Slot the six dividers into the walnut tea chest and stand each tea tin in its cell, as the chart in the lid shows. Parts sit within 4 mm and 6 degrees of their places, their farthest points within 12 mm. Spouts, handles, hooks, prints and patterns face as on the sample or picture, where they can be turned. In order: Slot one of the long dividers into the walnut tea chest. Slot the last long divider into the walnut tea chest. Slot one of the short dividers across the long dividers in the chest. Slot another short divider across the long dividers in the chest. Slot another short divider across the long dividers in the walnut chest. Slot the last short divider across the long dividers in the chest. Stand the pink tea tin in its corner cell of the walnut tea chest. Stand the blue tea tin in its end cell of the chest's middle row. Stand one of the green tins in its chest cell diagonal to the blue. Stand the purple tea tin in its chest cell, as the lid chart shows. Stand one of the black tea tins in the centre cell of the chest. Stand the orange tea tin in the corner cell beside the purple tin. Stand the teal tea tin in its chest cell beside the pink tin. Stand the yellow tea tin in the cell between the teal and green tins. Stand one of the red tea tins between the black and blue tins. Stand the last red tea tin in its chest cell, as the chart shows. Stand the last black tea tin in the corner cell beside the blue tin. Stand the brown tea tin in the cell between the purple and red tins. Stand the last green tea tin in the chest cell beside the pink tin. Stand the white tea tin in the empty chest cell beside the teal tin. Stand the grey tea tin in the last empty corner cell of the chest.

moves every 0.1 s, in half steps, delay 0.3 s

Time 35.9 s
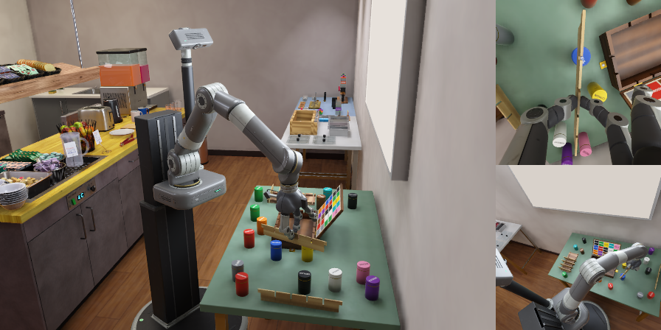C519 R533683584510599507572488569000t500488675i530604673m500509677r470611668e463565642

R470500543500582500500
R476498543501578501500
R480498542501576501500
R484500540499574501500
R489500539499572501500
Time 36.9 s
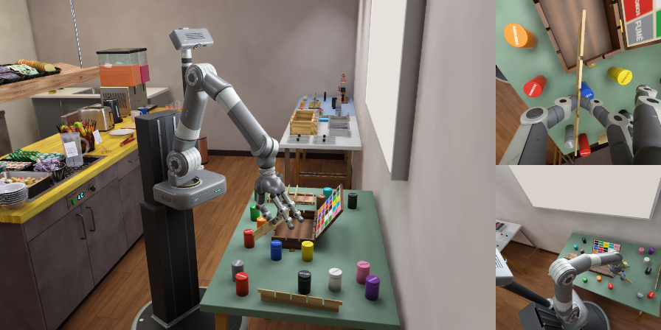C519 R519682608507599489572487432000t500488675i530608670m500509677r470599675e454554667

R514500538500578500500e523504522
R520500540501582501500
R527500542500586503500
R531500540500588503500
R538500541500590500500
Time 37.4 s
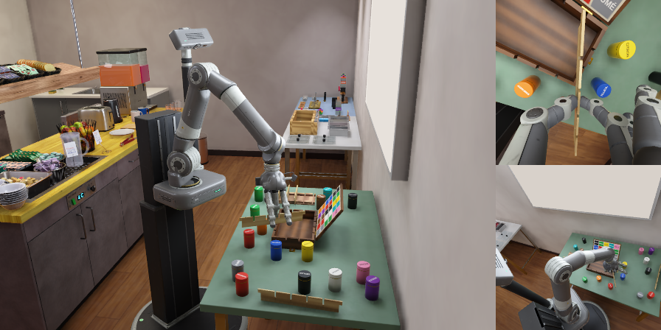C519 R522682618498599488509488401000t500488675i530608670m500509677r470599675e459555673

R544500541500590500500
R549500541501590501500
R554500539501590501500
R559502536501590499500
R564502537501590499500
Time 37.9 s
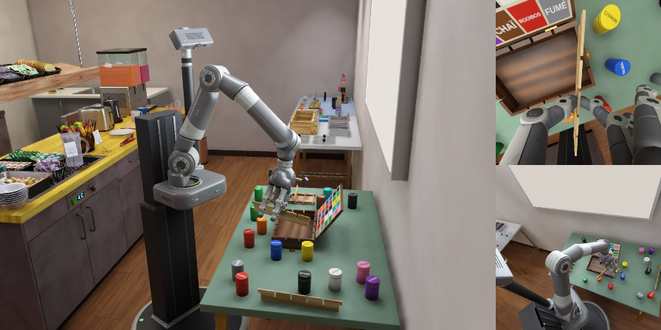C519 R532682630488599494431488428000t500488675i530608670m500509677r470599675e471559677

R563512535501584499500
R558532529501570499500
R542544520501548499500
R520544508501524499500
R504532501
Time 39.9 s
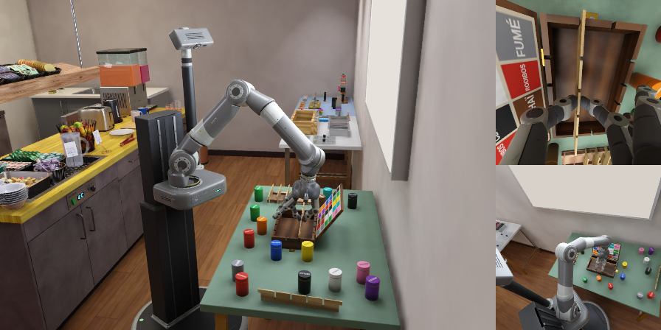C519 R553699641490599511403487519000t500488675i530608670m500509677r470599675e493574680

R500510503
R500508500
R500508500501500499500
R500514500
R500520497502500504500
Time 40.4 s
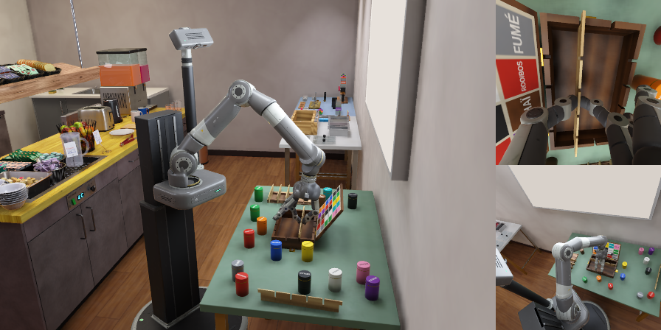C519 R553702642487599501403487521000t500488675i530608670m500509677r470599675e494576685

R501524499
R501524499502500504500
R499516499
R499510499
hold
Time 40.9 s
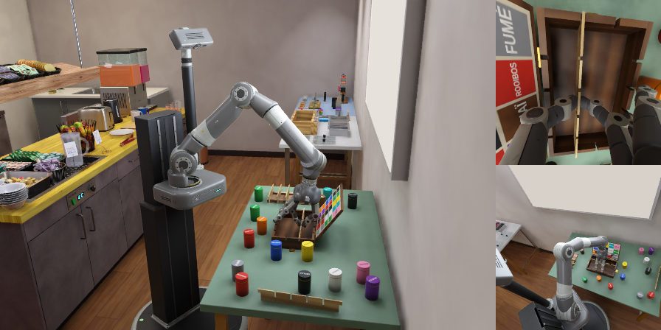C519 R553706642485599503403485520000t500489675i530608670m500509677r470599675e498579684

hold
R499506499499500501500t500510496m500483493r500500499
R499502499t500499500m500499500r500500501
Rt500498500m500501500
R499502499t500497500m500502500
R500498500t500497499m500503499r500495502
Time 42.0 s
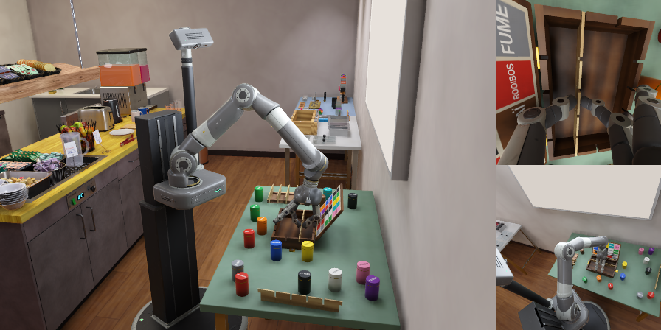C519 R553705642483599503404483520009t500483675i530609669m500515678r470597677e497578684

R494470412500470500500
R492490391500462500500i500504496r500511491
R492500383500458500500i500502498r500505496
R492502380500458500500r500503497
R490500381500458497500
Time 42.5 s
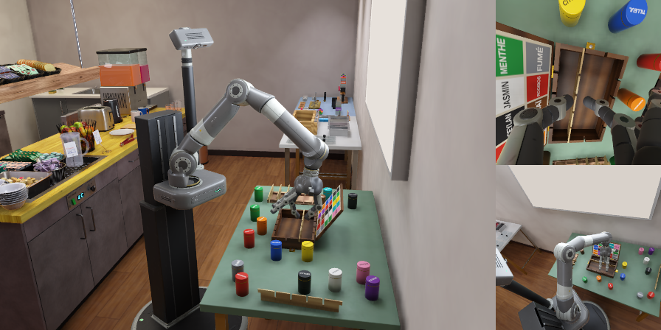C519 R552691627484599500401484502017t500479676i530623658m500519678r470621661e493575676

R490500381500458497500r500502498
R492498380500458497500
R492500380500458497500r500504496
R490500381499458499500
R489500380499458499500
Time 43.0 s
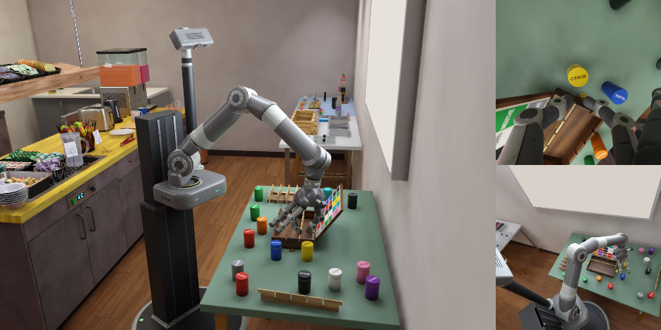C519 R550691597486599495407485466017t500479676i530624657m500519678r470622659e495579662

R490500381500458497500
R492500380500460497500
R492498380500460497500
R492500383500458497500
R492500391499460499500
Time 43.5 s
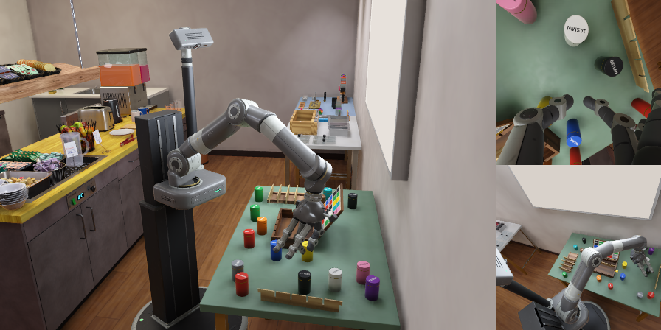C519 R547691561490599490431486429017t500479676i530624657m500519678r470622659e494591637

R494500398499464499500
R496512411500468497500
R495532424501474499500
R498542449500482500500
R501542476
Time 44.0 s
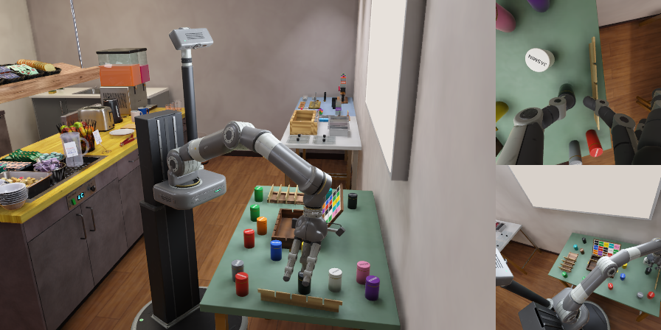C519 R545691531495599488461487409017t500479676i530624657m500519678r470622659e490611616

R503526494
R501510499499500499500
hold
hold
R500502500m500499500r500503497
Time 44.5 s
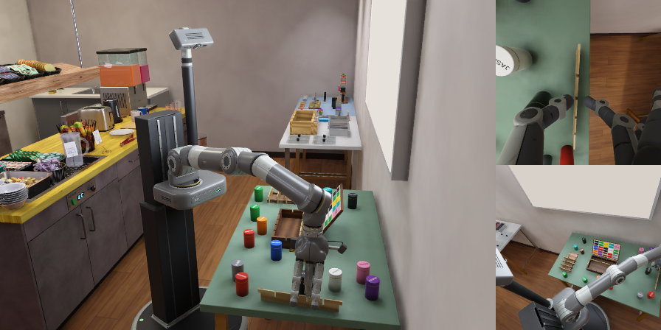C519 R544700522496599488472488405017t500479676i530624657m500519678r470622659e489625609

R501520501t500504500m500495500
R503538500
R503538500t500504500m500495500r500503497
R500526500t500504500m500495500
R499514501t500504500m500495500
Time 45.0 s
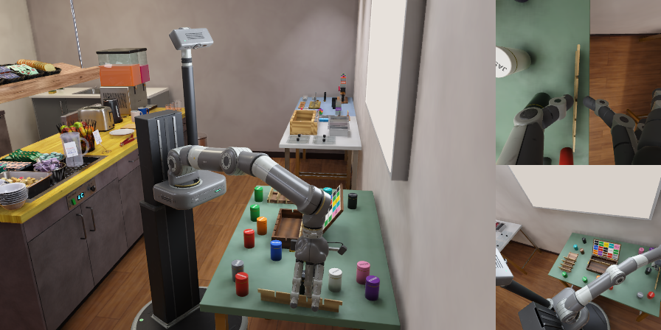C519 R544703522496599488472488405013t500480676i530624657m500517678r470622660e489626609

R500504500t500504500m500495500
Rt500504501m500495500
Rt500499500m500499499
Rt500507497i500497502m500487494r500502498
R500498500t500515493i500493506m500476487r500499501
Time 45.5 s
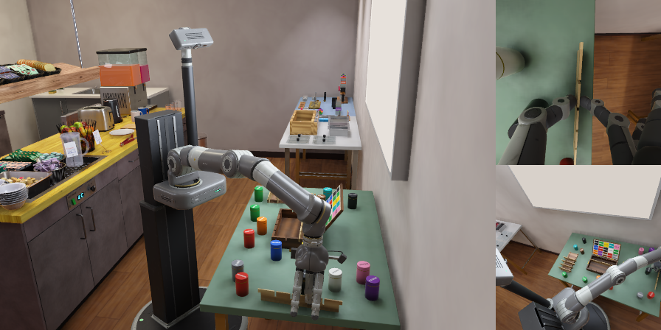C519 R544708522496599488472488405002t500486676i530624657m500511679r470621660e489627609

R500490500t500521489i500493506m500468482r500495504
R500476506499498499500i500492506m500470483r500493506
R501446523499492499500t500520490i500492506m500470483r500492506
R500418544500484500500i500492506r500493505
R498412564500478500500i500492505r500495503
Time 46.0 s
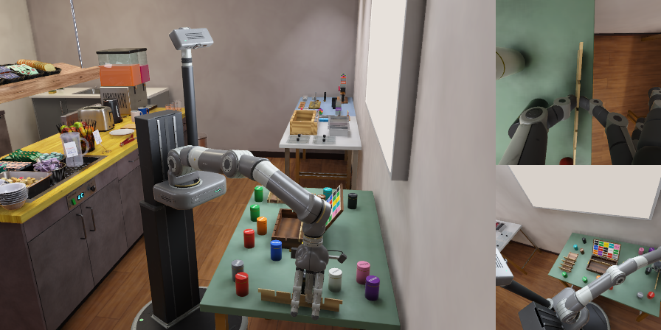C519 R544707522497599488472488405000t500487675i530618662m500508677r470617663e489625610

R496424578500474500500i500492505e500384576
R496434586500470500500i500492505r500501499e506398588
R498454599501466501500i500492505e493406584
R495474611501460501500i500492505e476410576
R495490616503458500500e467420570
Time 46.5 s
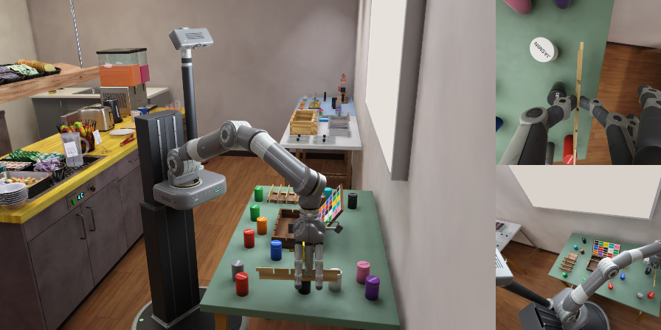C519 R544687537500599487490487401000t500488675i530607670m500508677r470604673e489594628

R497498620503458500500
R496502622501456501500
R496502622501456501500
R497500620503458500500
R496500619503458500500
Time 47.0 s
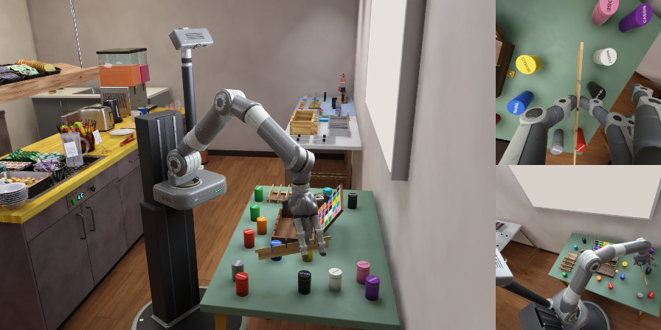C519 R544682568506599488529487405000t500488675i530598676m500508677r470603673e479572647

R497500620503456500500
R497500620503456500500
R497500620503458500500
R497500620503458500500
R497500620503456500500
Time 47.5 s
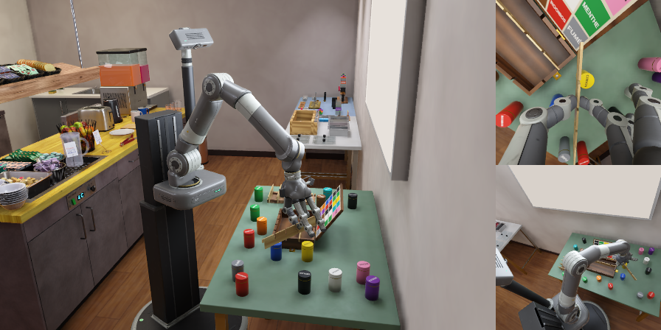C519 R543682602511599492565487425000t500488675i530598676m500508677r470603673e468560660

R497500618503456500500
R497502618503458500500
R498506613503460500500
R499522592503468500500
R498540564501476501500
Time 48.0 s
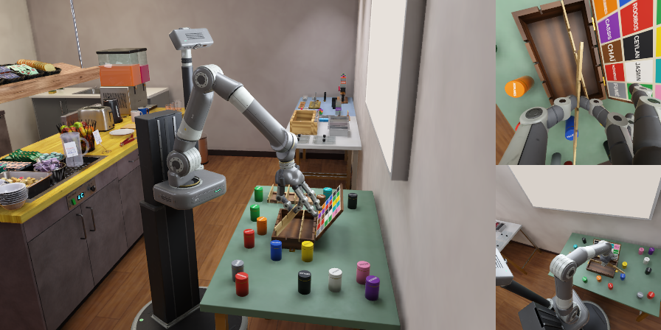C519 R542682635514599499590487458000t500488675i530598676m500508677r470603673e459555669

R501546534501486501500
R500538511
R499520501
R499506499
hold
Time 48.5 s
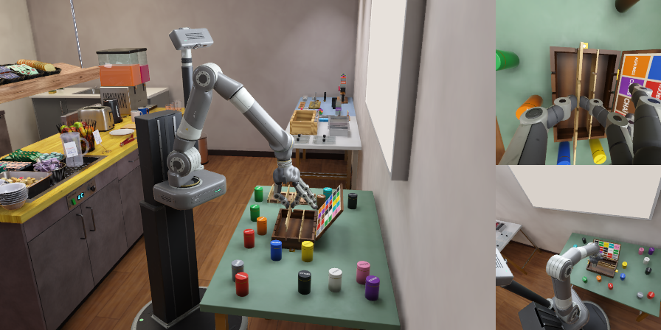C519 R542690654513599502597488480000t500488675i530598676m500508677r470603673e462556670

hold
R501502499501500501500
R501506496504500504500
R501518496507500501500
R500530494507500498500
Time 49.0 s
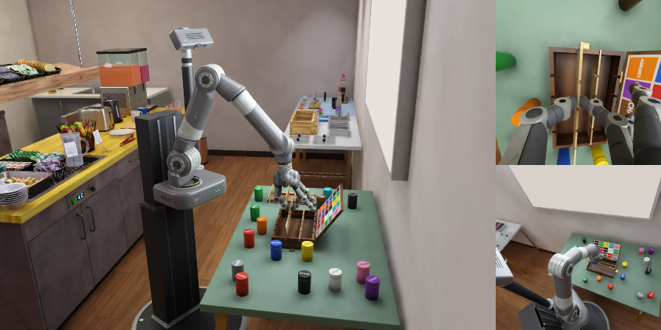C519 R542692654513599503597488480000t500488675i530598676m500508677r470603673e463556670

R498524493
R498510493500500500500
R499506499496500502500
R500512500490500502500
R502520504485500502500
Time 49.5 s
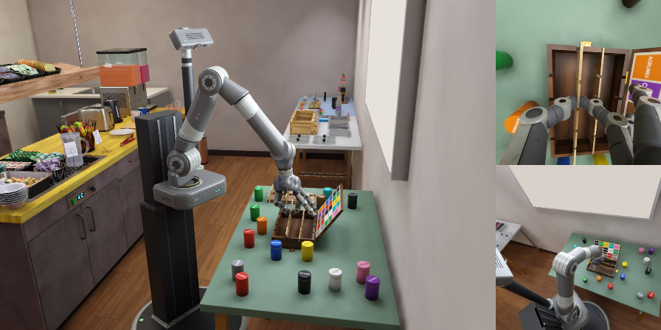C519 R542697653512599507597489479000t500488675i530598676m500508677r470603673e467559666

R500522506483500503500
R500516506489500503500
hold
R500506500
R500510500501500499500
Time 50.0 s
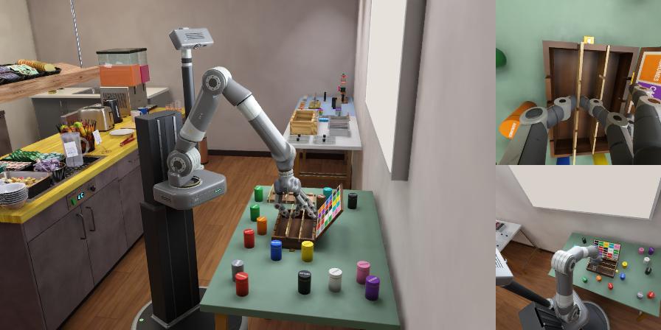C519 R542701654510599497597490480000t500488675i530598676m500508677r470603673e471560671

R500516500500500494500
R499520499500500492500
R499522499500500492500
R499520499500500494500
R499514499500500497500
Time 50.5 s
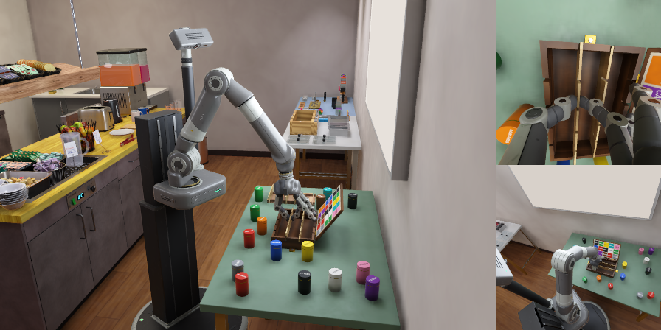C519 R542704654512599496597487480000t500488675i530598676m500508677r470603673e472560671

Rt500520490i500500499
hold
Ri500499500
Rt500515493i500498501m500477488r500504498
R500504500t500505498i500499501m500492497r500501499
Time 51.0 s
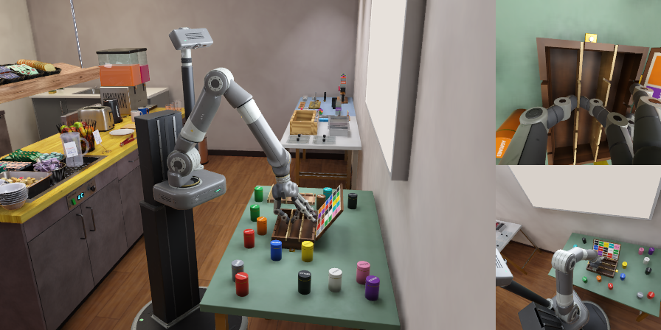C519 R542707654517598496597483481000t500488675i530599675m500508677r470603673e472560670

R500502500t500499500i500500501m500501500r500501500
R500502500t500498500m500502500r500499501
Rt500497500m500503500
R500498500t500496500i500501499m500503500
R500490500t500492500i500509494m500509500r500510494
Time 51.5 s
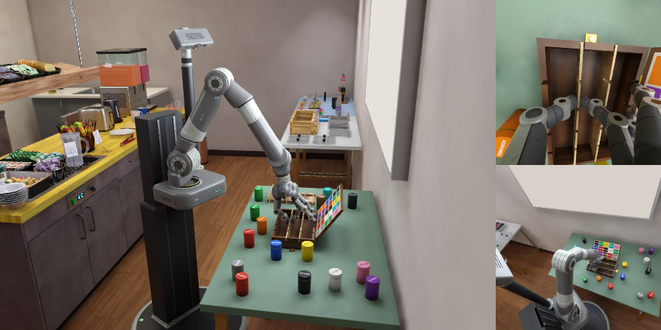C519 R542706654516599496597483481000t500486675i530600675m500510678r470604673e471560671

R500468503i500520486m500507500r500511492
R499448510t500496500i500520486r500517487
R493454534i500516488
R487476561r500510492
R483492591t500500501i500505496
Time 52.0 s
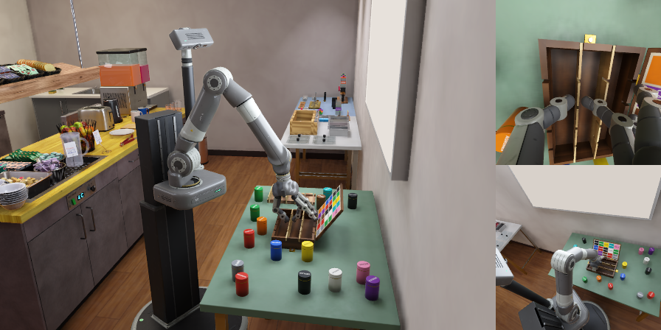C519 R542703654516599496597483480014t500480675i530607670m500517678r470610669e469559671

R478498611500500503500r500503497
R476500620
R477500621503500503500r500501499
R474500621
R474500621
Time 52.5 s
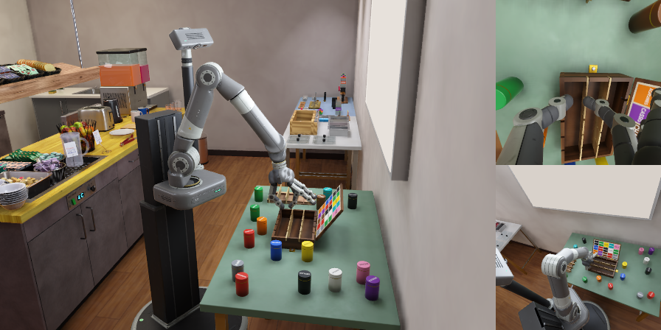C519 R537697677515599495597484480017t500478676i530625657m500519678r470623658e460555682

R476500623501498501500
R477500621503498503500
R476500620503500503500
R477500615
R481500597501500501500
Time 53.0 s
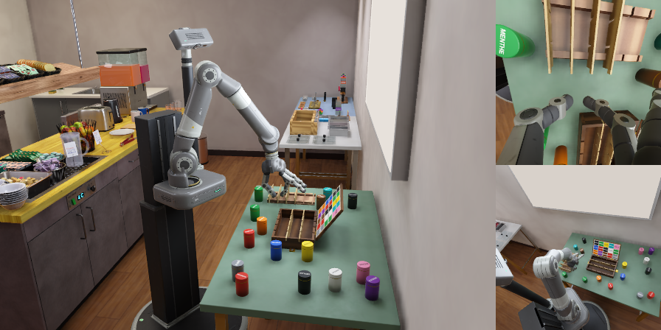C519 R531697710514599496597486481017t500479676i530625657m500519678r470625657e459555691

R484502573
R491508541
R496514516
R500512503
hold
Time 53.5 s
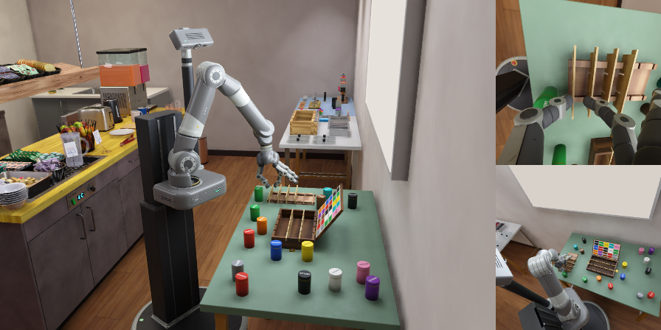C519 R525697736512599497597487480017t500479676i530625657m500519678r470625657e461557700

hold
hold
R497518500501500501500t500506500m500496500
R496536502
R499536501m500496500
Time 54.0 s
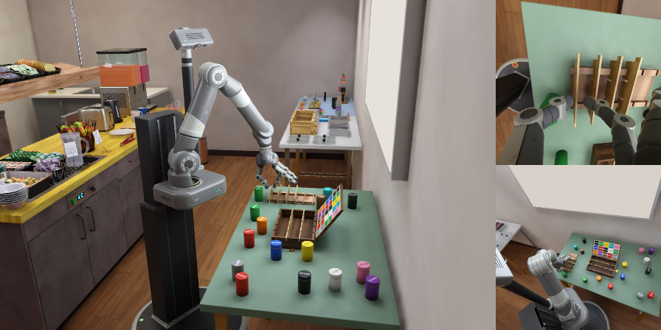C519 R525699737512599497597487480017t500479676i530625657m500519678r470625657e462557700

R500526500t500506500m500495500
R499514499t500505500
Rt500505500m500495500
R500498500t500505500m500495500
R500492497t500504498m500495498
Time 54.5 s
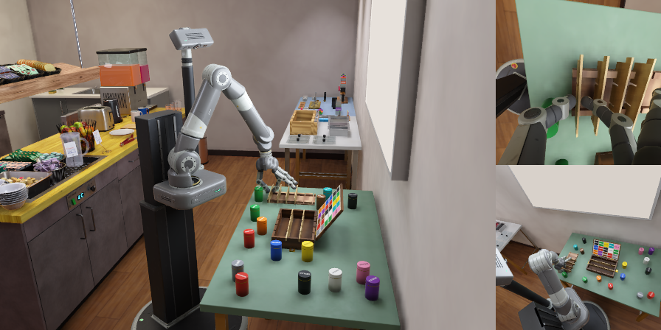C519 R525706737512599498597488480005t500485676i530625657m500514678r470625657e467560703

R501468496t500511494i500496503m500483491r500494505
R503442491500506500500t500519490i500493506m500472484r500493506
R509428470499518501500t500521489i500493506m500469482r500493506
R519428444497532503500i500492506r500492506
R530452418497550503500i500492506m500470483r500492506
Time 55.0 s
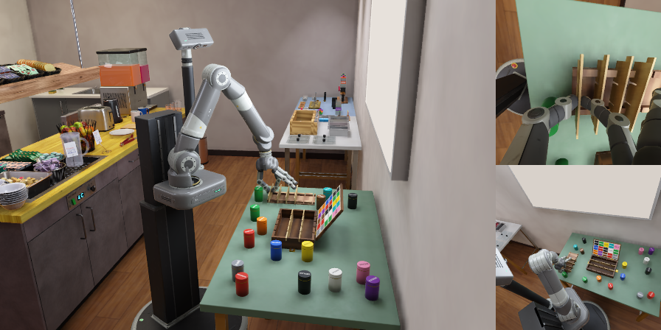C519 R525702737512599498597488479000t500489676i530623659m500510677r470622659e463557700

R536480400496562502500i500492506r500492506
R540498390494566503500i500492505r500492505
R542502388496568504500i500492505r500492505
R542502388496568504500i500492505r500492505
R540500387496568504500i500492505r500492505
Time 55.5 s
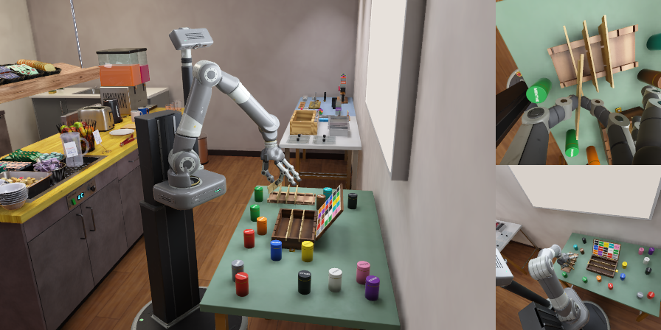C519 R532689717508599492580489441000t500490675i530612667m500510677r470611668e459555694

R540500387496568504500e541518494
R539500388497566503500
R539500391499564504500
R538500395499562504500
R530502416499550504500
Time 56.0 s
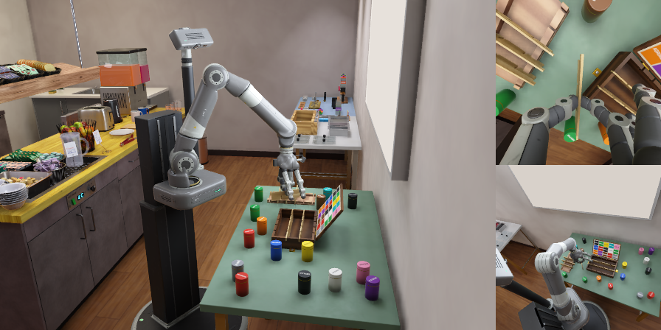C519 R543689685496599488528489405000t500490675i530600674m500510677r470600674e470559691

R521504443499534501500
R512512470499518499500
R504518490
R499514499
hold
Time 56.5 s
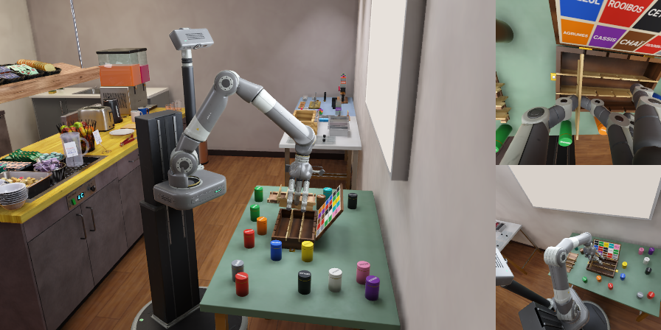C519 R551690663487599491482489402000t500490675i530599675m500510677r470599675e481565686

R500500500
hold
hold
R501502501500500503500
R503508500502502507500
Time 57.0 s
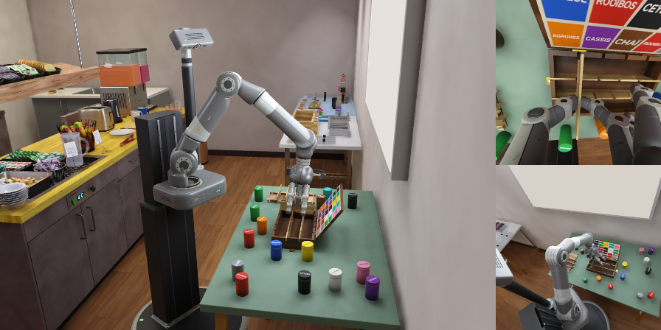C519 R551693663488599491482489402000t500490675i530599675m500510677r470599675e481566686

R504522498502502510500
R504532498503500508500
R506524500
R507510498500500497500
R503506500497500489500
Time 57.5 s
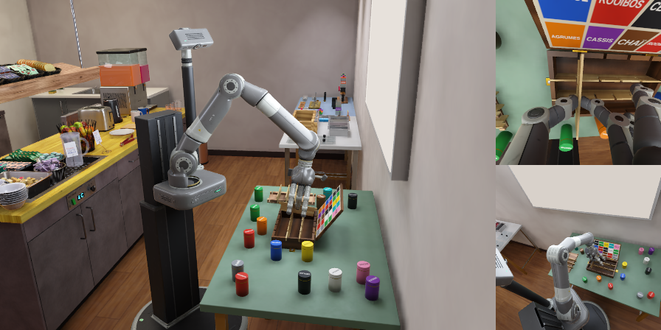C519 R551696663482598492481489402000t500490675i530599675m500510677r470599675e487570686

R496510502497500483500
R493512502495500479500
R492514500495500479500
R494510500497500486500
R497506500
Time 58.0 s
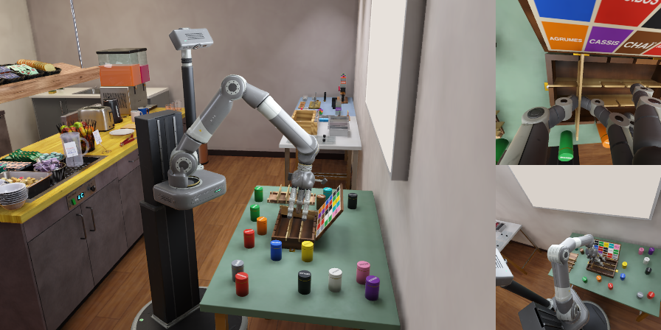C519 R551699663490599491481489402000t500490675i530599675m500510677r470599675e484567687

R499510501
R500518500
R500522500494500503500
R500524500489500503500
R500524503490500502500
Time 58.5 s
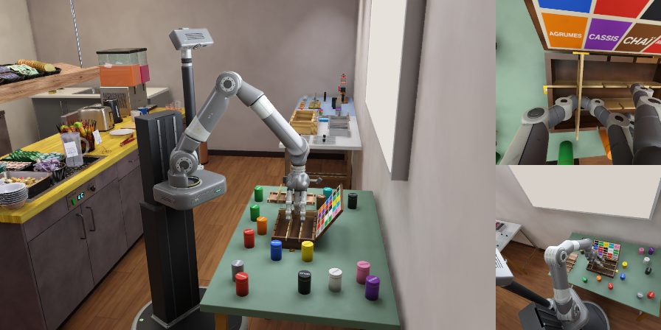C519 R550702663498599489480489403000t500490675i530599675m500510677r470599675e482566688

R499520501494500500500
R499514499497500500500
hold
hold
R499504499t500514493m500476488
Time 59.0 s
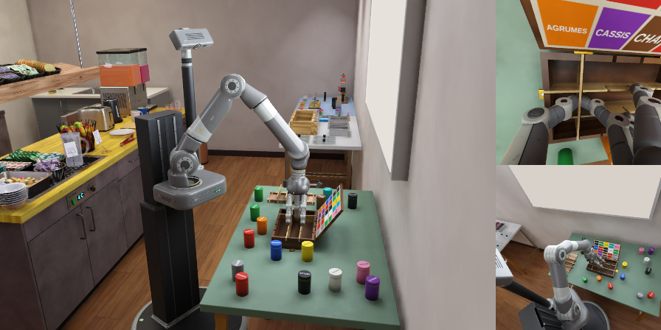C519 R551707663497598482480482404000t500490675i530599675m500510677r470599675e485568692

R499500499t500505498m500491497
Rt500499500m500501500
Rt500498500m500502500
R500498500t500497500m500503500
R499490501t500496500m500503500
R499466504500498500500t500492500i500512492m500507500r500512492
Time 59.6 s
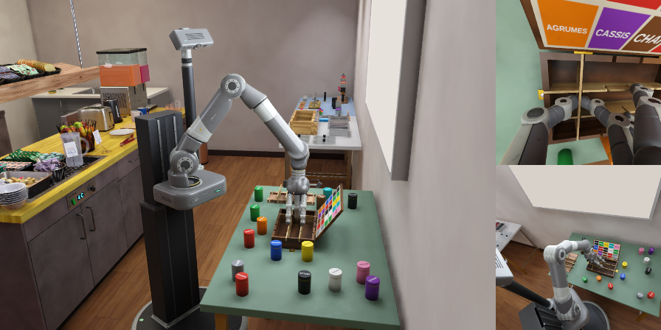C519 R551706663497598482480482404000t500489675i530599675m500511678r470599675e485568692

R496446510500492500500i500518488m500505500r500518488
R491454536501476501500i500519487r500519487
R485478566501460501500i500515489r500515489
R481494594501442501500i500509493r500509493
R474498615503428503500i500506495r500506495
